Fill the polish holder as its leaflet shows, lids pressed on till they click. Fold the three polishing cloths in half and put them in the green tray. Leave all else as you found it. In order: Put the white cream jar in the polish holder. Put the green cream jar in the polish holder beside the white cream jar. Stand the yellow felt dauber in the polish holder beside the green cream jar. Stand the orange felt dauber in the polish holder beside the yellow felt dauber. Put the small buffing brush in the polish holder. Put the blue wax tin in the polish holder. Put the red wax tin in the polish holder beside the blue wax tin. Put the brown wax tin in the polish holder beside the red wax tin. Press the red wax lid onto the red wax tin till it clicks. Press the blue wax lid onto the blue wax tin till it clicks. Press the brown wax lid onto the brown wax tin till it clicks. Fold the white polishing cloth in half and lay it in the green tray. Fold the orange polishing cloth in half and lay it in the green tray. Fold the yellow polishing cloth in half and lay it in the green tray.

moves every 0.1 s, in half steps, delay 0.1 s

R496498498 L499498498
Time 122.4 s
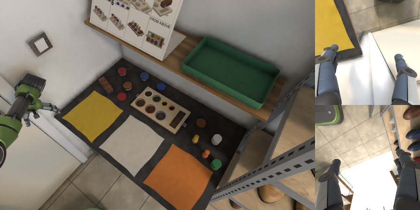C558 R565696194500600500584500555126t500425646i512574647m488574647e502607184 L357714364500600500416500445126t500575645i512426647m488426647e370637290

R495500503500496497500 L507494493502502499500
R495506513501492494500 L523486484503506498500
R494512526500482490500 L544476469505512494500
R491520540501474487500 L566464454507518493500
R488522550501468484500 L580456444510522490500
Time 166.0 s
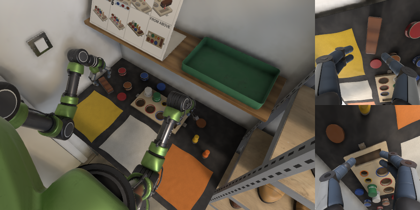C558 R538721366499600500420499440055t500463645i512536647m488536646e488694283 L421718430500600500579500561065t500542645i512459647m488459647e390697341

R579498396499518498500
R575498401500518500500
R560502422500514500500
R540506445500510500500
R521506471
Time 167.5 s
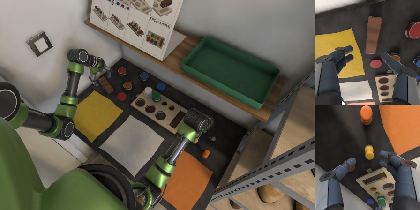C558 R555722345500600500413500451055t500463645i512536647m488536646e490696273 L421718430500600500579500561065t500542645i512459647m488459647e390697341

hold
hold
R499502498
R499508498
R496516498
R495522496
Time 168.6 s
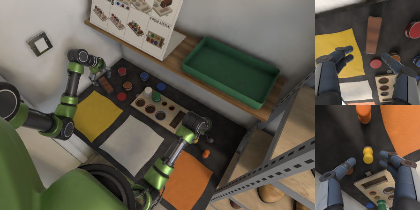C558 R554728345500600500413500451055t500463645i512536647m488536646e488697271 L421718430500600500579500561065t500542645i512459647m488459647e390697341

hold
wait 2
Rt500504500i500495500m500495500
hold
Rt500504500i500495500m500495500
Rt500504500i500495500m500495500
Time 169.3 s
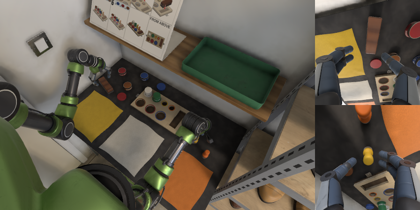C558 R554729345500600500413500451050t500466645i512533647m488533646e488697271 L421718430500600500579500561065t500542645i512459647m488459647e390697341

Rt500504500i500495500m500495500
Rt500504500i500495500m500495500
Rt500504500i500495500m500495500
Rt500504500i500495500m500495500
Rt500504500i500495500m500495500
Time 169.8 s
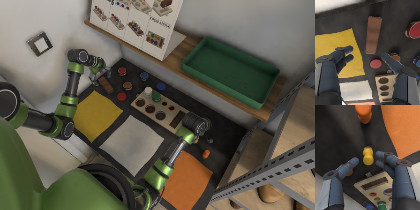C558 R554729345500600500413500451038t500471645i512526647m488526646e488697271 L421718430500600500579500561065t500542645i512459647m488459647e390697341

Rt500504500i500495500m500495500
Rt500504500i500495500m500495500
Rt500504500i500495500m500495500
Rt500504500i500495500m500495500
Rt500504500i500495500m500495500
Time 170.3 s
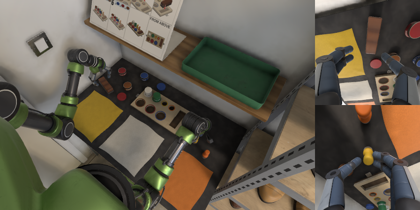C558 R554729345500600500413500451025t500477645i512519647m488519646e488697271 L421718430500600500579500561065t500542645i512459647m488459647e390697341

Rt500504501i500495500m500495500
Rt500504501i500495500m500495500
Rt500499500i500494500m500495500
Rt500503499i500497499m500498499
Rt500507497i500495498m500496498
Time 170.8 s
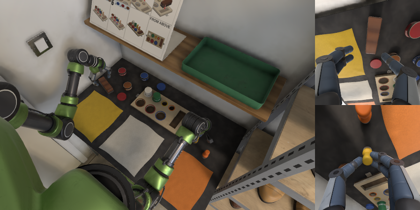C558 R554729345500600500413500451016t500481646i512514647m488513647e488697271 L421718430500600500579500561065t500542645i512459647m488459647e390697341

Rt500513495i500494497m500495497
Rm500494497
Ri500491496m500492497
hold
Rt500509497
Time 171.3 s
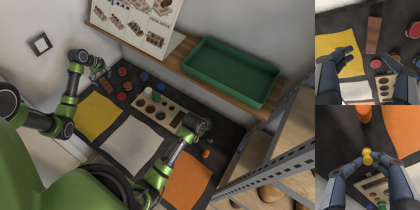C558 R554729345500600500413500451013t500483644i512514647m488513646e488697271 L421718430500600500579500561065t500542645i512459647m488459647e390697341

hold
hold
R499486498
R499474498
R495454506502498499500
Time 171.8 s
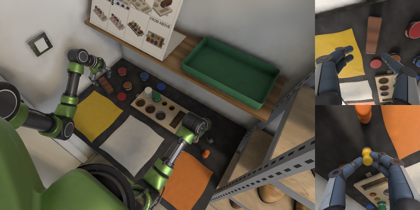C558 R554729345500600500413500451013t500483645i512513647m488513646e488697271 L421718430500600500579500561065t500542645i512459647m488459647e390697341

R485446517500496500500
R468456544500490500500
R451474570500484500500
R438490589500480500500
R433498596500478500500
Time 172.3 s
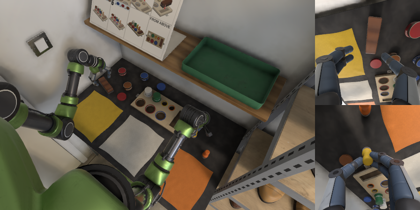C558 R550720351500600500415500447013t500483645i512513647m488513646e489696275 L421718430500600500579500561065t500542645i512459647m488459647e390697341

R432500598500478500500
R431500597500478500500
R432500598501478502500
R432500598501478502500
R432500598501478502500
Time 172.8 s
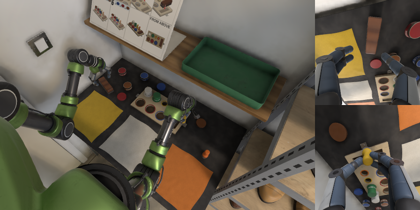C558 R536720371500600499424500435013t500483645i512513647m488513646e489693286 L421718430500600500579500561065t500542645i512459647m488459647e390697341

R432500598503478500500
R432500598503478500500
R433500596502478499500
R437502588502480499500
R442506574500484500500
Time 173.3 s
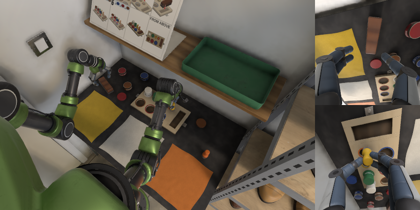C558 R522721392500600500435500424013t500483645i512513647m488513646e487687298 L421718430500600500579500561065t500542645i512459647m488459647e390697341

R456508552501490502500
R472510529
R486506512
hold
hold
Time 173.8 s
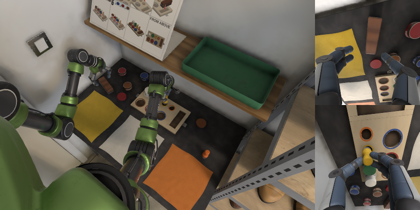C558 R514723403500600499441499419013t500483645i512513647m488513646e486683306 L421718430500600500579500561065t500542645i512459647m488459647e390697341

hold
R499500498
R499502498498500504500
R500504497496500505500
R500504497497500507500
R500504497498500504500
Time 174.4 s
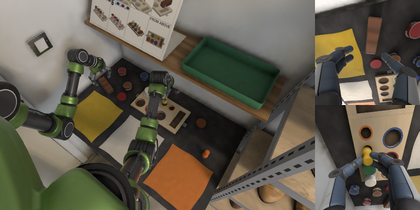C558 R513724403498600499441498419013t500483645i512513647m488513646e486682306 L421718430500600500579500561065t500542645i512459647m488459647e390697341

hold
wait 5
R501498494
hold
hold
R500498497
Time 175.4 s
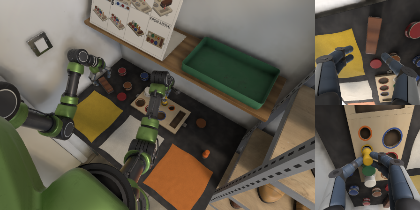C558 R513724403497600498441496419013t500483645i512513647m488513646e486682307 L421718430500600500579500561065t500542645i512459647m488459647e390697341

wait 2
R500498497
R502498496
R502500496
R501504494
R500508497
R500510497
R500512497
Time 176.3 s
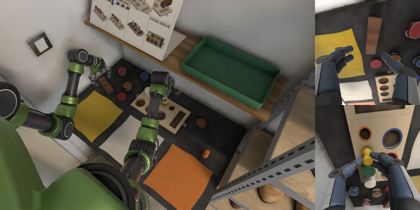C558 R514725403497600498441496419013t500483645i512513647m488513646e486682306 L421718430500600500579500561065t500542645i512459647m488459647e390697341

R500512497
R500510497
R500508497
hold
hold
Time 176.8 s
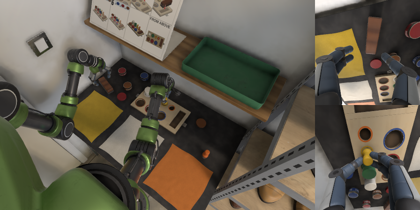C558 R514727403497600498441496419013t500483645i512513647m488513646e486682306 L421718430500600500579500561065t500542645i512459647m488459647e390697341

hold
Rt500504499i500495498m500496499
Rt500500501i500500501m500499500
Rt500499500i500502500m500502500
Rt500498500i500503500m500503500
Rt500497499i500504499m500504499
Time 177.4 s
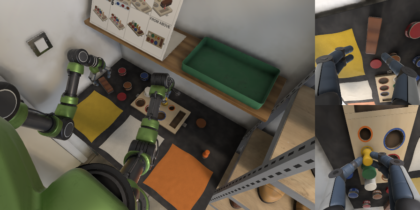C558 R514728403497600498441496419016t500481645i512514647m488514646e486682306 L421718430500600500579500561065t500542645i512459647m488459647e390697341

Rt500491500i500510500m500511500
Rt500487500i500515500m500515500
Rt500490500
Rt500495500
hold
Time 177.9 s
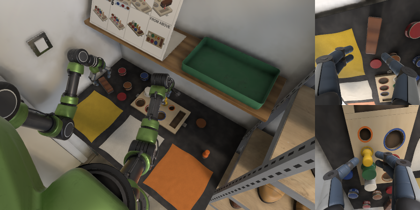C558 R514728403497600498441496419041t500470645i512528647m488528646e486682306 L421718430500600500579500561065t500542645i512459647m488459647e390697341

hold
hold
R499488498
R500478497
R503462493500502500500
R509454482500504500500
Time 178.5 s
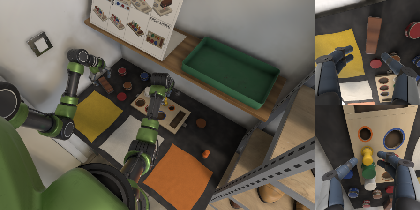C558 R514727403497600498441496419045t500468645i512531647m488530646e486682306 L421718430500600500579500561065t500542645i512459647m488459647e390697341

R528460453500512500500
R550476421500518500500
R567490397500524500500
R575496387499528498500
R575498384499530498500
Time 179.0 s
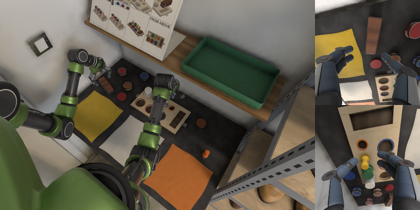C558 R520720393496600498434497425045t500468645i512531647m488530646e488686300 L421718430500600500579500561065t500542645i512459647m488459647e390697341

R574500385500530497500
R574500385500528497500
R574500385500528497500
R575500384499528498500
R575500384499530498500
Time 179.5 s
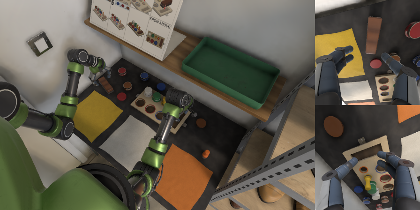C558 R536720370498600500420498440045t500468645i512531647m488530646e489693285 L421718430500600500579500561065t500542645i512459647m488459647e390697341

R574500385499530498500
R574500385499530498500
R573500384499528498500
R574500385500528497500
R574500385499528496500
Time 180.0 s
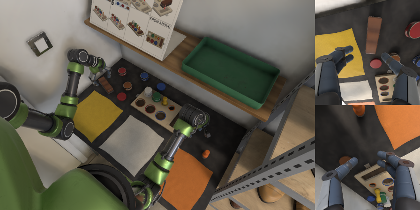C558 R551720346498600500409498458045t500468645i512531647m488530646e489696274 L421718430500600500579500561065t500542645i512459647m488459647e390697341

R572500389499528496500
R558504411499522498500
R539508437499516498500
R520508466
hold
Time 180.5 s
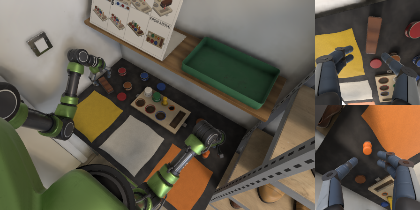C558 R564721326500600500403500474045t500468645i512531647m488530646e489698267 L421718430500600500579500561065t500542645i512459647m488459647e390697341

hold
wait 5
R497498500
hold
hold
hold
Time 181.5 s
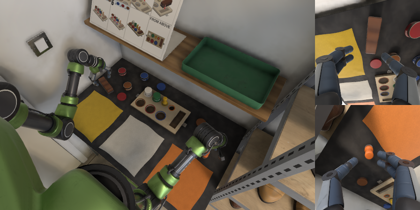C558 R565722325500600500403500476045t500468645i512531647m488530646e489698266 L421718430500600500579500561065t500542645i512459647m488459647e390697341

R499504498
R499510498
R496516498
R496522498
R495526496
R496528498
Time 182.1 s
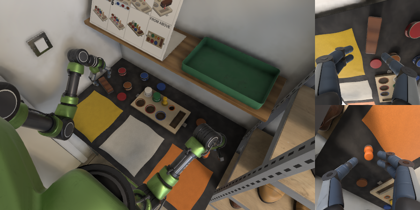C558 R565724325500600500403500476045t500468645i512531647m488530646e488698266 L421718430500600500579500561065t500542645i512459647m488459647e390697341

R498524497
R499518498
hold
hold
hold
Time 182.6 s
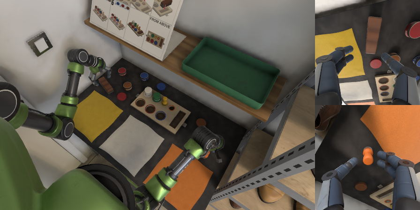C558 R565729325500600500403500476045t500468645i512531647m488530646e487698264 L421718430500600500579500561065t500542645i512459647m488459647e390697341

R499500498
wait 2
Rt500504500i500495500m500496500
hold
Rt500504500i500495500m500496500
Rt500504500i500495500m500496500
Rt500504500i500495500m500496500
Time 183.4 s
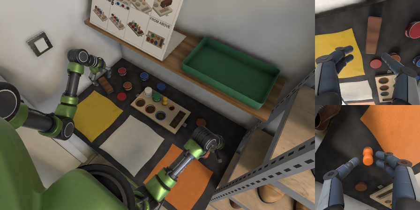C558 R565729325500600500403500476038t500472645i512526647m488527646e487698264 L421718430500600500579500561065t500542645i512459647m488459647e390697341

Rt500504500i500495500m500496500
Rt500504500i500495500m500496500
Rt500504500i500495500m500496500
Rt500504500i500495500m500496500
Rt500504500i500495500m500496500
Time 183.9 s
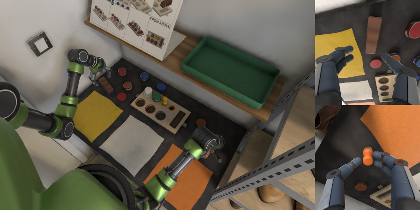C558 R565729325500600500403500476026t500478645i512520647m488522646e487698264 L421718430500600500579500561065t500542645i512459647m488459647e390697341

Rt500504500i500495500m500496500
Rt500504500i500495500m500496500
Rt500499501i500499500m500496501
Rm500496500
Rm500495500
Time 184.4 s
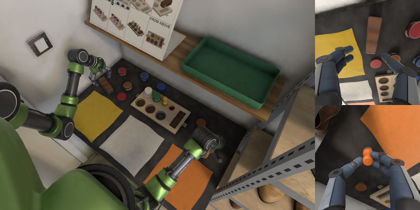C558 R565729325500600500403500476017t500482645i512515647m488516646e487698264 L421718430500600500579500561065t500542645i512459647m488459647e390697341

Rm500494500
Rt500504498i500497499m500499499
Rt500508497i500495498m500497498
Rm500499499
Rm500496498
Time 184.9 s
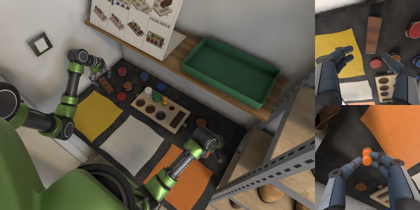C558 R565729325500600500403500476015t500482645i512514646m488513647e487698264 L421718430500600500579500561065t500542645i512459647m488459647e390697341

Rt500506498i500494498m500495498
Rt500507498
hold
hold
R499486498
R499474498
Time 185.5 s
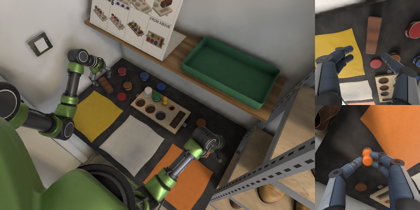C558 R565729325500600500403500476014t500483645i512514646m488513646e487698264 L421718430500600500579500561065t500542645i512459647m488459647e390697341

R496456505500498500500
R489448515500494500500
R475456542500488500500
R461472566500482503500
R451486588500478503500
